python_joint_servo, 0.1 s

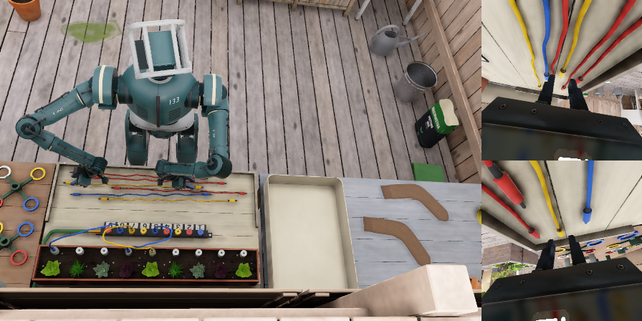R joints 69 60 -116 123 43 -100 -13, 287 -377 48, 0 -64 -77, 100 0 0, 27. L joints 85 6 -132 109 82 -91 18, 285 157 46, 1 64 -76, -100 0 -1, 27. Torso joints 457. Base. Camera 1037 92 1775, -45 15 -88, 3 99 16
right.servo_j([1.197, 1.048, -2.019, 2.146, 0.759, -1.746, -0.225])
right.gripper.move(0.027)
left.servo_j([1.481, 0.105, -2.296, 1.906, 1.426, -1.588, 0.323])
left.gripper.move(0.027)
torso.move(0.457)
base.move(0.000, 0.000, 0.000)

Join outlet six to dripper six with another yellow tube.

right.servo_j([1.173, 1.058, -2.039, 2.111, 0.719, -1.699, -0.238])
left.servo_j([1.436, 0.144, -2.306, 1.895, 1.371, -1.591, 0.307])
